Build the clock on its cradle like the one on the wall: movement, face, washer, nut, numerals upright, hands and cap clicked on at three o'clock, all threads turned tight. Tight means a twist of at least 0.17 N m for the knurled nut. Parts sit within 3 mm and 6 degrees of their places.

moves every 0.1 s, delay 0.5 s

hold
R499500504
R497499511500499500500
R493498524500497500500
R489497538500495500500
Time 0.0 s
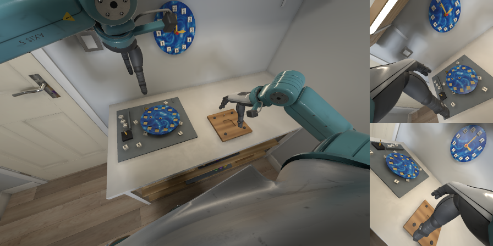C551 R548595337500600500454500589096t515488623i521606624m504606625e615575278 L466548331500600500546500411096t515512623i521394624m504394625e416516270 E473551

R489496538500496500500
R493497527500497500500
R496498514
hold
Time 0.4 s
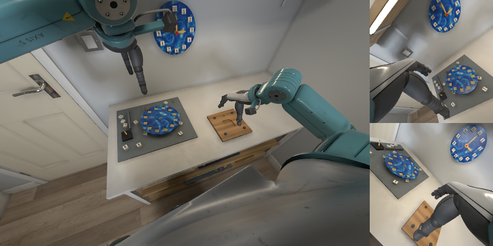C551 R546595343500600500453500588096t515488623i521606624m504606625e614572284 L466548331500600500546500411096t515512623i521394624m504394625e416516271 E473551

hold
hold
hold
hold
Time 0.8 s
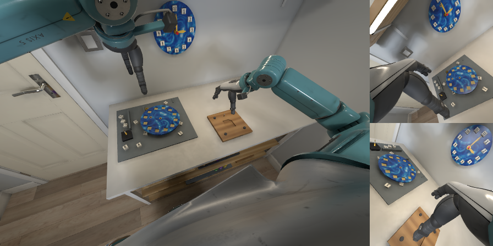C551 R543593354501600499448501586096t515488623i521606624m504606625e613565294 L466548331500600500546500411096t515512623i521394624m504394625e416516270 E473551

L500499500
R500499500e500503501 Le500502500
Re500506502 Le501504501
Re501507503 Le501506501
Re501507505 L500499500e501506502
Re501509506 Le502507502
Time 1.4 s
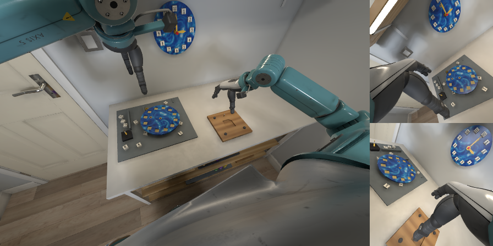C551 R543593355500600500448501586096t515488623i521606624m504606625e613565294 L466548331500600500546500411096t515512623i521394624m504394625e416516270 E473551

R500499500e501510506 Le502508502
Re500510506 L500499500e502509502
Re500509506 Le502508502
Re500509506 Le502507502
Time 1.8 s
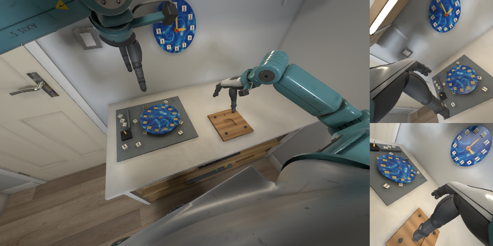C551 R544588353500600500448500586096t515488623i521606624m504606625e614562294 L466543330500600500546500411096t515512623i521394624m504394625e417513270 E473551

Re500509506 Le502507502
Re500509506 Le502508502
Re500509506 Le502508502
Re500508506 Le503508502
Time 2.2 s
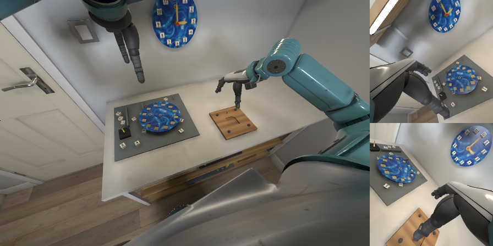C551 R545581351500600500448500586096t515488623i521606624m504606625e615560295 L467536328500600500546500411096t515512623i521394624m504394625e419510269 E473551

Re500508506 Le503508502
R500500500e500508506 L500501500e503508502
R500501500e499509506 Le503508502
Re499508506 Le503508502
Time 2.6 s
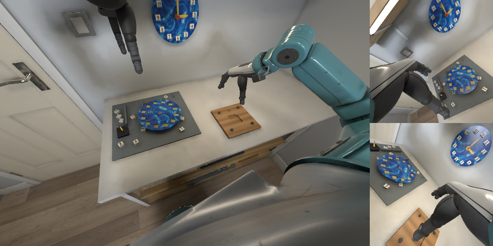C551 R546573349500600500448500586096t515488623i521606624m504606625e616556295 L469528325500600500546500411096t515512623i521394624m504394625e421505267 E473551

Re500507506 L500500500e503507502
L500501500e502507502
Le501503501
hold
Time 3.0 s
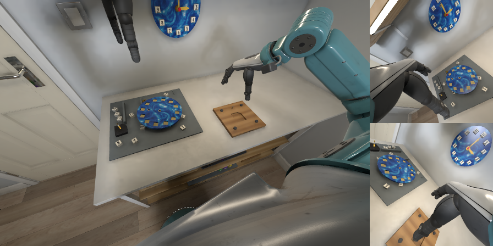C551 R547566346500600500448500586096t515488623i521606624m504606625e617552295 L470521322500600500546500411096t515512623i521394624m504394625e424501265 E473551

hold
hold
hold
hold
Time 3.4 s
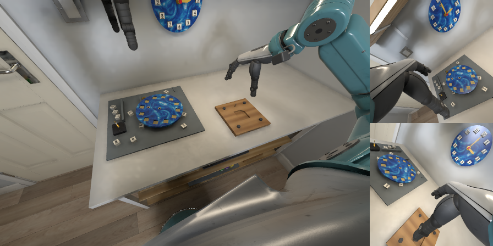C551 R548562344500600500448500586096t515488623i521606624m504606625e617550295 L471517321500600500546500411096t515512623i521394624m504394625e426500264 E473551

B501499497
B502497487
R500501501 B504495473
B507492459
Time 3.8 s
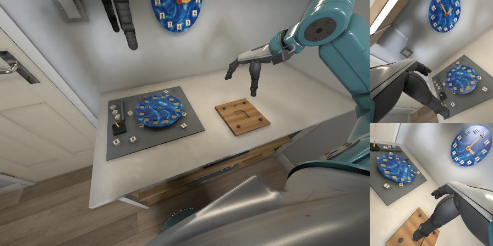C551 R548562344500600500448501586096t515488623i521606624m504606625e617550295 L471517321500600500546500411096t515512623i521394624m504394625e426500264 E473551

B509490447
B510488438
B510486432
B511485430
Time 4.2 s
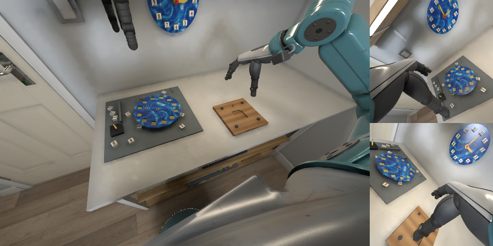C551 R548562344500600500448501586096t515488623i521606624m504606625e617550296 L471517321500600500546500411096t515512623i521394624m504394625e426500264 E473551

B511486430
B511487432
B510488438
B508489447
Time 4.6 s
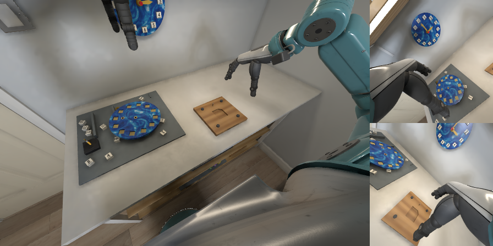C551 R548562344500600500448500586096t515488623i521606624m504606625e614550297 L471517321500600500546500411096t515512623i521394624m504394625e424500261 E473551

B506491457
B505494470
B503497484
hold
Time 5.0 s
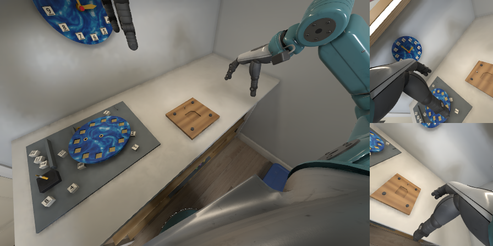C551 R548562344500600500448500586096t515488623i521606624m504606625e617550295 L471517321500600500546500411096t515512623i521394624m504394625e426500264 E473551

hold
hold
hold
hold
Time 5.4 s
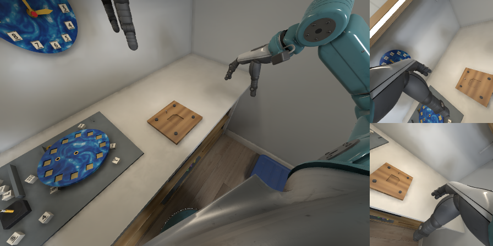C551 R548562344500600500448500586096t515488623i521606624m504606625e617550295 L471517321500600500546500411096t515512623i521394624m504394625e425500264 E473551

Lt500495501i500505501m500506500
Lt500489501i500511501m500511500
Li500512501m500512500
Lt500488500i500512500m500512500
Lt500493501i500503500m500502500
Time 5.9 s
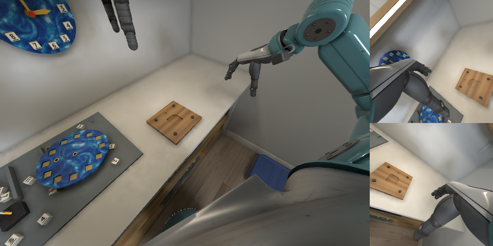C551 R548562344500600500448501586096t515488623i521606624m504606625e617550295 L471517321500600500546500411096t515512623i521394624m504394625e426500264 E473551

Lt501473499i500516500m500509499
Lt500497500i500502500m500503500
Lt501483499i500511500m500507500
Lt499509500i500496500m500501501
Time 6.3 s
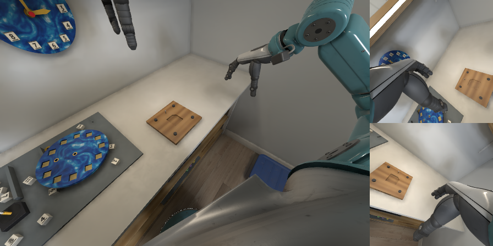C551 R548562344500600500448501586096t515488623i521606624m504606625e617550295 L471517321500600500546500411075t515499624i521409626m504408625e426500264 E473551

Lt499508499i500496499m500499500
Lt499511500
Li500497500
hold
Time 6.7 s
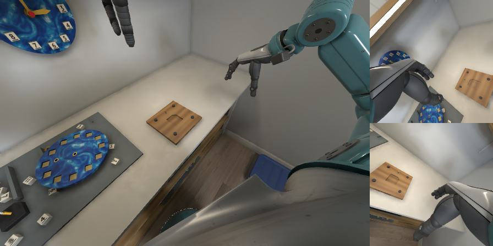C551 R548562344500600500448501586096t515488623i521606624m504606625e617550295 L471517321500600500546500411058t516487625i521416626m504412625e426500264 E473551

hold
hold
hold
hold
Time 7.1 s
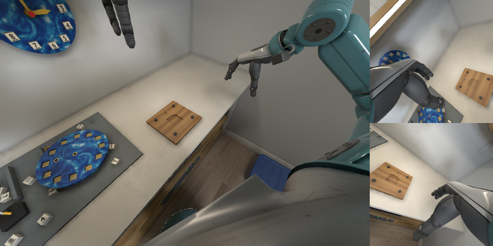C551 R548562344500600500448501586096t515488623i521606624m504606625e617550295 L471517321500600500546500411068t515495625i521412625m504412625e426500264 E473551

L503502500499501498500
L507506500498502495500
L511510499497503491500
L516513497496505486500e491510502
L521514496495506482500e490513503
L526515493493506478500e489518504
L531514489491506474500e488523505
L533511485488506469500e487525505
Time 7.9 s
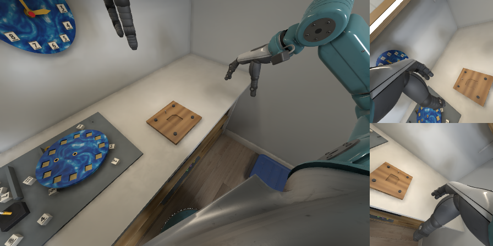C551 R548562344500600500448501586096t515488623i521606624m504606625e617550295 L473519321505600498544496410068t515495625i521412626m504411625e425502265 E473551

L535505481486505465500e487529505
L534496477483504462500e485534503
L532486474480504459500e486536502
L526476473476503456500e484539499
